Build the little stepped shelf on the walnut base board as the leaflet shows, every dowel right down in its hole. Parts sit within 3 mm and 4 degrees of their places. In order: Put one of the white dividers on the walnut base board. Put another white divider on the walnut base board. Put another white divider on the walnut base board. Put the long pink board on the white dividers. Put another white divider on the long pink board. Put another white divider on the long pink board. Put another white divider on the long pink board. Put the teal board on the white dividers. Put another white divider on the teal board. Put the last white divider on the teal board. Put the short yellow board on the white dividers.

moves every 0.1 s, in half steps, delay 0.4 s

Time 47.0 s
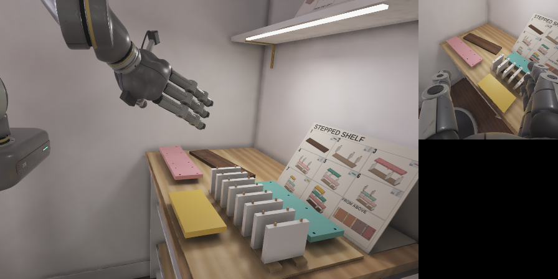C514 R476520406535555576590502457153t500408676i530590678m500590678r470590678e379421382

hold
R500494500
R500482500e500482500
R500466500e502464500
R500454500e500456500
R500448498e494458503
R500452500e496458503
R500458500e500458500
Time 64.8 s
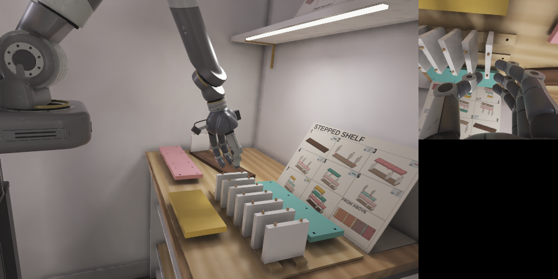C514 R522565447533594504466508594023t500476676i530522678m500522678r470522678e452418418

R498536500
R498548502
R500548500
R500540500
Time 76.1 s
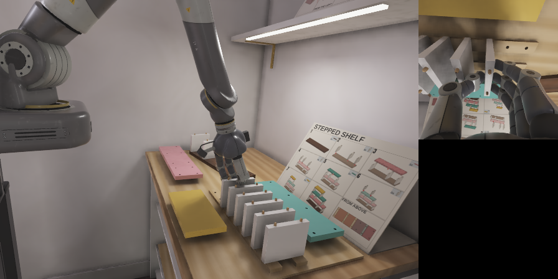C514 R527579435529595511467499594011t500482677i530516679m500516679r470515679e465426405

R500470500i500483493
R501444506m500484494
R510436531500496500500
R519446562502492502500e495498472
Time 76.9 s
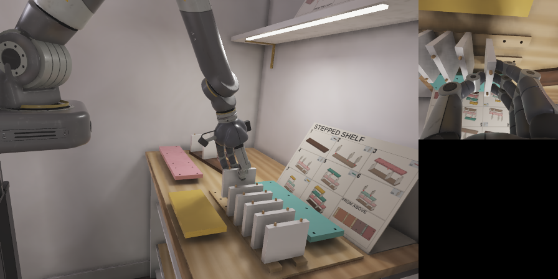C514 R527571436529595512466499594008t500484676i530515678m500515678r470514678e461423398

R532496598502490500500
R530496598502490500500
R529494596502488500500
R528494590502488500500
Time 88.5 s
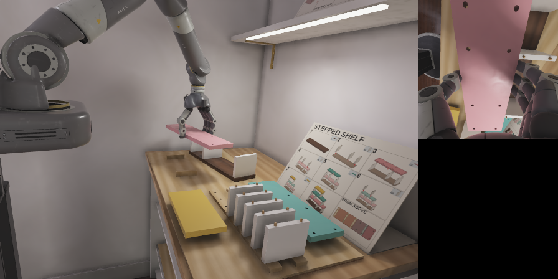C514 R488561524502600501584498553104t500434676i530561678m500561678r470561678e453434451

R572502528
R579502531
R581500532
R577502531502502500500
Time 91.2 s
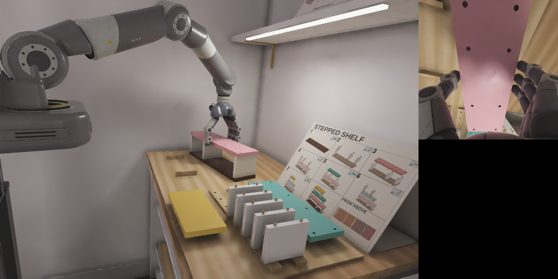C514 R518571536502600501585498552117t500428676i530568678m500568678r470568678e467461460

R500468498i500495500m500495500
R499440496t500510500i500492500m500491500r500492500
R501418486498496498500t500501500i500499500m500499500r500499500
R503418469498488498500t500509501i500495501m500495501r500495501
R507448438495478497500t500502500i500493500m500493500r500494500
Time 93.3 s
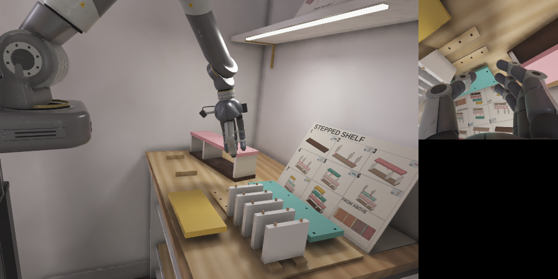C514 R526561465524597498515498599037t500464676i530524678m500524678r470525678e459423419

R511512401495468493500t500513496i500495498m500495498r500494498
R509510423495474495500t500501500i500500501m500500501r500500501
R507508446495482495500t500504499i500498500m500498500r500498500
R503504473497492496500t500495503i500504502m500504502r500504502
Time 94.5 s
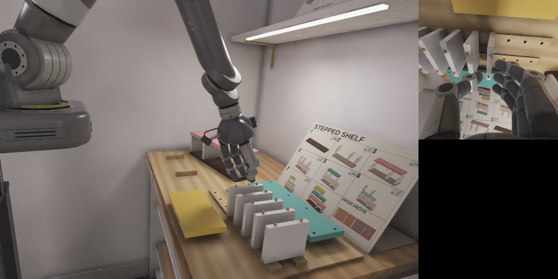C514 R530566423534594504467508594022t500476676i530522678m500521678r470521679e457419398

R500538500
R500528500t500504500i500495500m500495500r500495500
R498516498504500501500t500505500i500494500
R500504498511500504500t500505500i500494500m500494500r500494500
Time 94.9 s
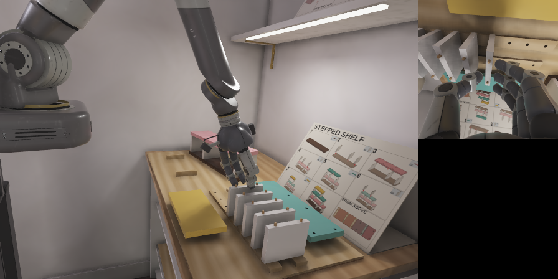C514 R531573424534594504467509594023t500476676i530522678m500522678r470522678e460422405

R501498494513500504500t500505500i500494500m500494500r500494500
R503498495513500504500t500505500i500494500m500494500r500494500
R500498502509500503500t500500499i500499500m500498500r500494500
Rt500507497i500496498m500496498r500496498
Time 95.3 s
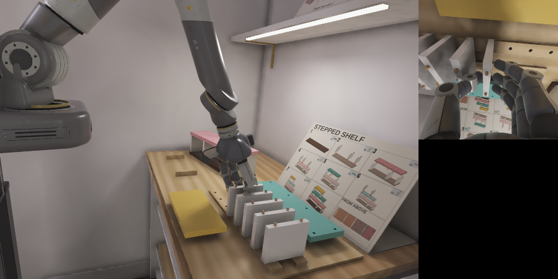C514 R530579424534594505467507594018t500478676i530519678m500519678r470519678e464426412

Rt500519491i500490495m500491495r500491495
Rt500529486i500484493m500486494r500487494
Rt500529485i500484493m500485494r500486494
Rr500485494
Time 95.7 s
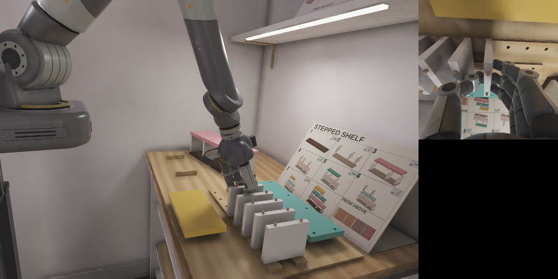C514 R531579423532594512467499594011t500480677i530515679m500515679r470514679e466427396

R500480500
R500450498
R500422498
R498406500
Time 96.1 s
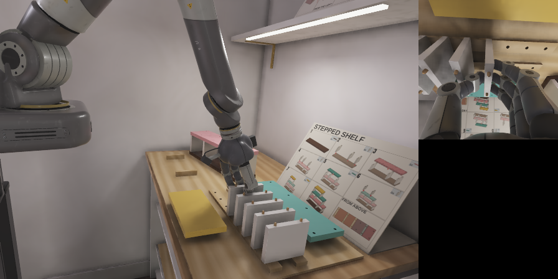C514 R531579423532594513467499594008t500483675i530514678m500514678r470514678e466427395

R497402517
R494408536500498500500
R488430561500496502500
R483458586502494502500
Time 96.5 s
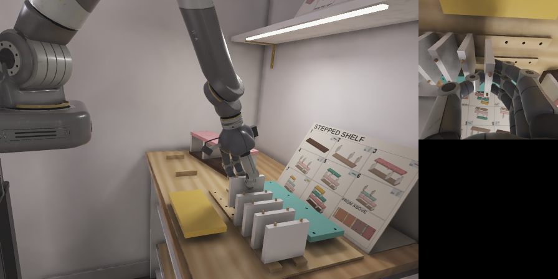C514 R531570423532594512467499594008t500483675i530514678m500514678r470514678e460423386

R481480601
R480488605500496500500
R480490603500494500500
R479490601502494500500e515506540
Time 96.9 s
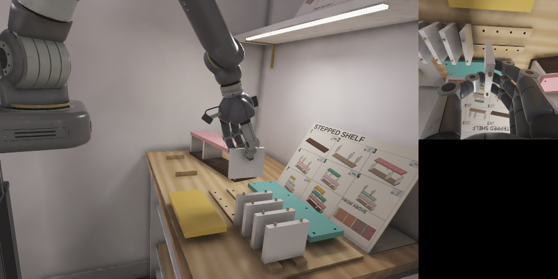C514 R529550430532594513466499594008t500483675i530514678m500514678r470514678e449416382

R479490599502494502500
R479490601502494502500
R480490603502494500500
R479490601
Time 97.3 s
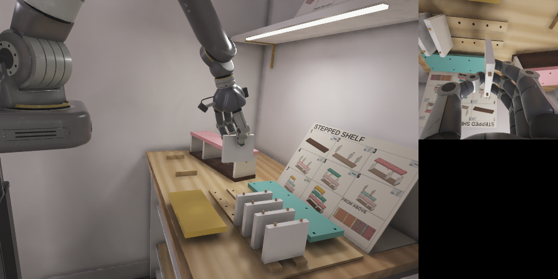C514 R525547453531594514462499593008t500483675i530514678m500514678r470514678e450415393

R479490599500496500500
R479490601502494500500
R479490601502494500500
R479490601502494500500
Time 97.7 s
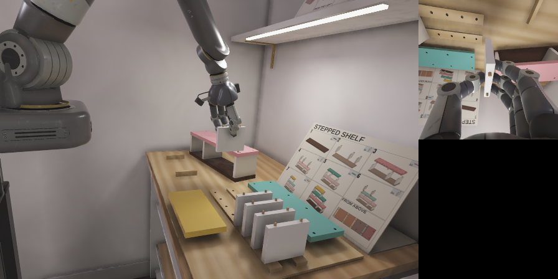C514 R521545475530594516459497591008t500483675i530514678m500514678r470514678e454417403

R479490601502494500500e517528552
R479490599e518530554
R479490599500496500500
R479488601502494500500
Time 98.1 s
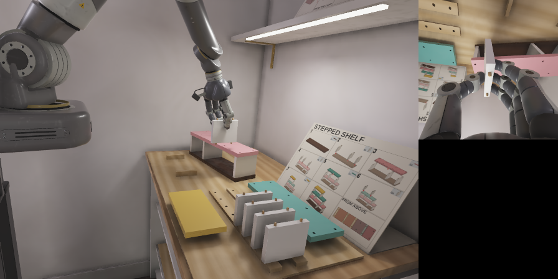C514 R516543497529594518455497589008t500483675i530514678m500514678r470514678e457421414

R479490601502494500500
R479490601502494500500t500527487m500484493r500484493
R479490599502494500500
R481490597
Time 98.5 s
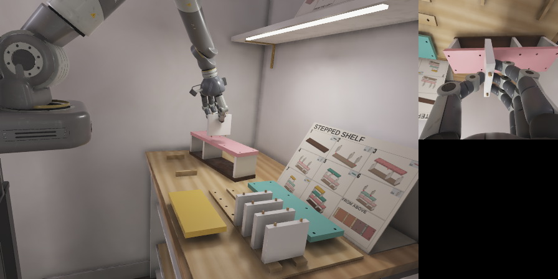C514 R512541520528594519452497588008t500483675i530514678m500514678r470514678e461427427

R484492582502496500500
R488494559
R494496534
R496496513
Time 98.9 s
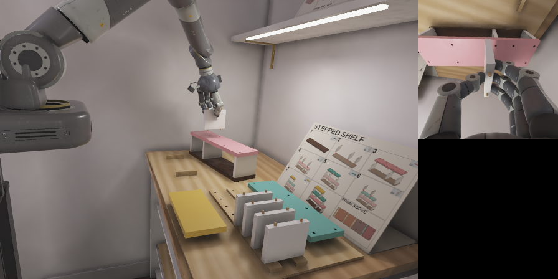C514 R507539542527594520449496586008t500483675i530514678m500514678r470514678e462435441

hold
hold
hold
hold
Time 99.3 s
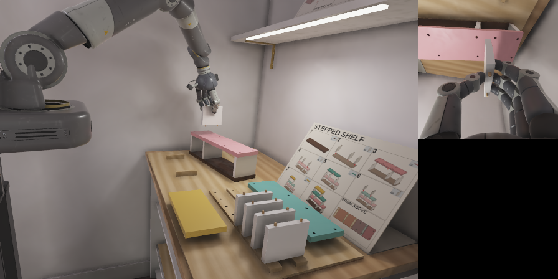C514 R504538556526594521447496585008t500483675i530514678m500514678r470514678e461441451

R493514507500498500500
R486528515502496500500e508518511
R485536519
R487534517502498502500
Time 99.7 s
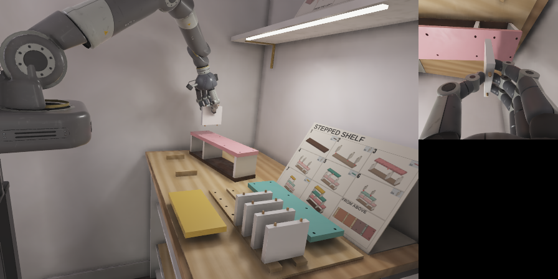C514 R504538556527594522447495585008t500483675i530514678m500514678r470514678e460441451

R491530508
R496526503
R498522500
R500518500
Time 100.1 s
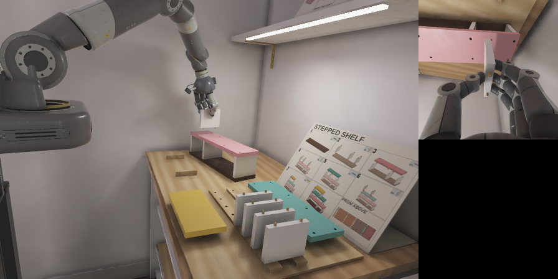C514 R502543559526594523446495584008t500483675i530514678m500514678r470514678e461444453

R500514498
R500512498
R500508498
hold
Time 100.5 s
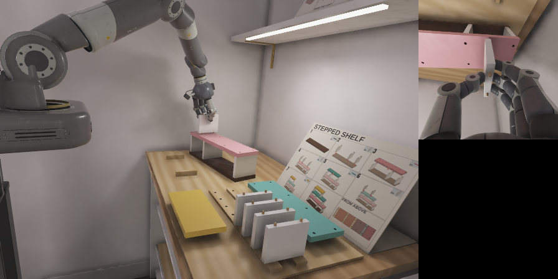C514 R501549560525594523445494583008t500483675i530514678m500514678r470514678e462447455

hold
hold
Rt500514495i500492497m500492497r500492497
R500500500t500499500i500499500m500499500r500499500
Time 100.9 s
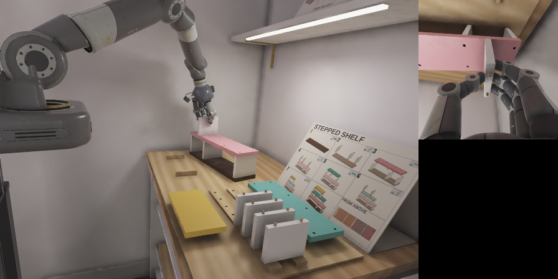C514 R501552560526594524445494583008t500483675i530514678m500514678r470514678e462448455

Rt500499500i500501500m500501500r500501500
R502500500t500498500i500503500m500503500r500503500
Rt500497500i500504500m500504500r500504500
Rt500495500i500507500m500506500r500507500
R500498500t500495500
Rt500498500i500503500r500503500
hold
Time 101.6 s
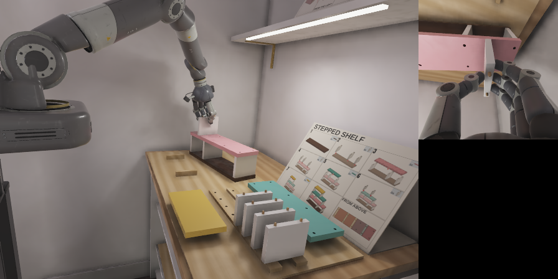C514 R501552560525594524445494583012t500480675i530516679m500516678r470516678e462448455

hold
R500470500
R500436500
R499408496
R502406487
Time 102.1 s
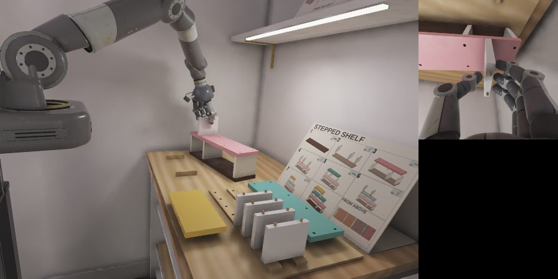C514 R501552560525594524445494583023t500476676i530522679m500522678r470522678e462448455

R511430457498502500500
R519466422498504500500e503454438
R523498402498504498500e508458432
R525518398496504499500
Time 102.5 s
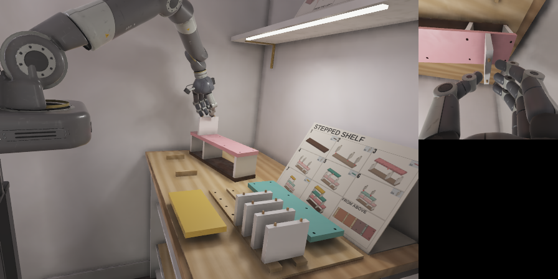C514 R501540560526594524445494583023t500476675i530522679m500522678r470522678e460443453

R521526401496506501500
R521526401496506501500
R525526398496504501500
R525526400496504501500
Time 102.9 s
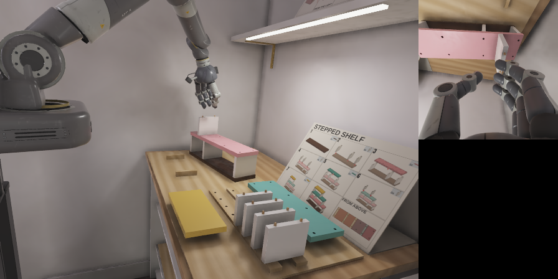C514 R505530545527594522447495585023t500476675i530522679m500522678r470522678e460433441

R523526400496506499500
R523526400496506499500e495482450
R523524400496504501500
R525526400496504501500
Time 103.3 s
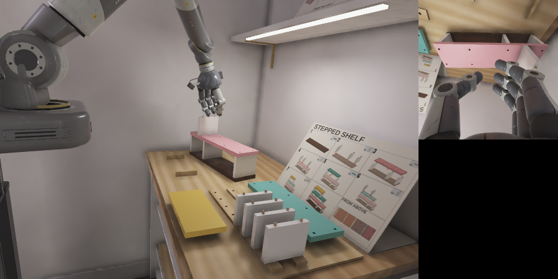C514 R509536523528594519450497587023t500476675i530522679m500522678r470522678e459426428

R525526400496504499500
R523526400496506499500
R523524400496506499500
R523526400496504501500
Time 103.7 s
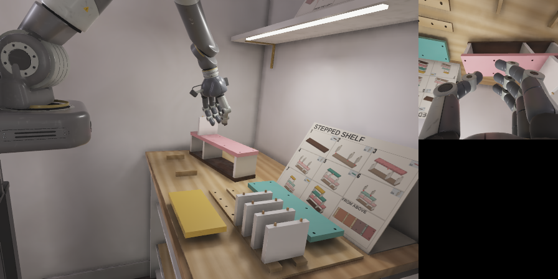C514 R514542501529594516453499588023t500476675i530522679m500522678r470522678e458422417

R523526400496504501500
R523526400498506498500
R523524400498506498500e499500460
R523524400496506499500
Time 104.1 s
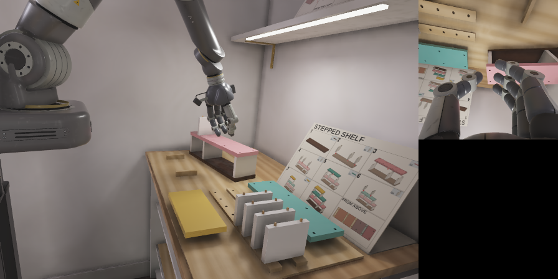C514 R520548479531594512456502590023t500476675i530522679m500522678r470522678e455419408

R525526398
R525526400496504501500
R523526400496506499500
R523524402498506498500
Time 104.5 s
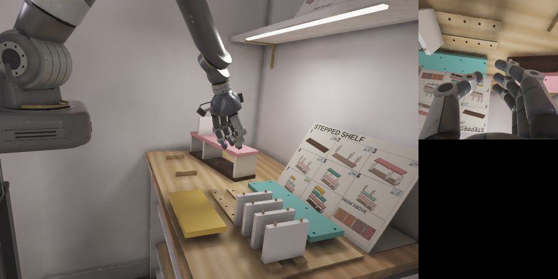C514 R525553457531594510460504591023t500476675i530522679m500522678r470522678e455418400

R521524403498504498500
R522522407496504499500
R517518426
R513512449498504498500
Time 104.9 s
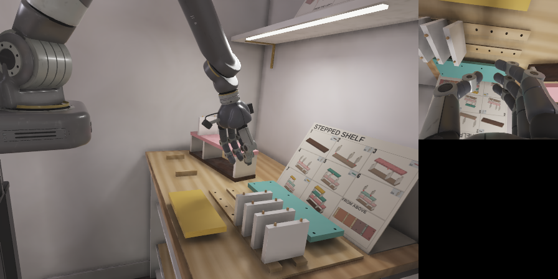C514 R530559435532595506463507593023t500476675i530522679m500522678r470522678e456419392

R505506473
R501502494
hold
hold
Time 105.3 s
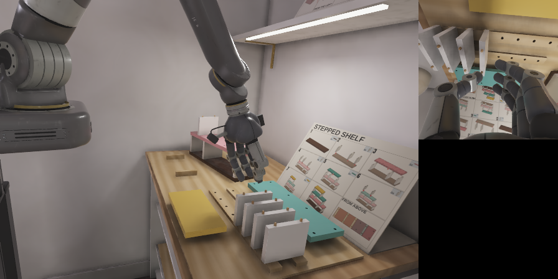C514 R534564415533594504466508593023t500476675i530522679m500522678r470522678e457421384

R500520500500500502500
R498540500
R498552502e533524516
R498552502e534524522
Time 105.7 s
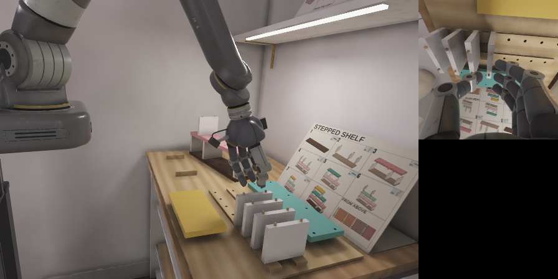C514 R535565412533594503467509594023t500476675i530522679m500522678r470522678e457422384

R500542500e527518528
R500530500500500500500t500503501i500495500m500495500r500495500
R500516500505500503500t500504501i500494500r500494500
R500504498511500504500t500505501i500494500m500494500r500494500
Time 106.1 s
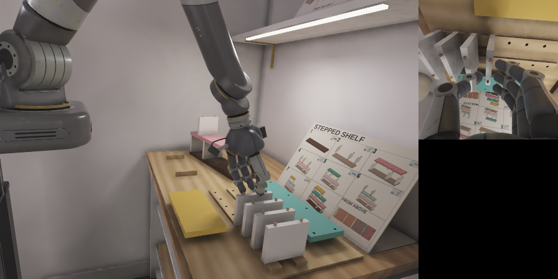C514 R535572412532595503467508594023t500476675i530522679m500522678r470522678e462425385

R501498494513500504500t500506500i500494500m500494500r500494500
R502498498513500504500t500506500i500494500m500494500r500494500
Rt500502499i500498499m500499499r500498499
Rt500513495i500494497m500494497r500494497
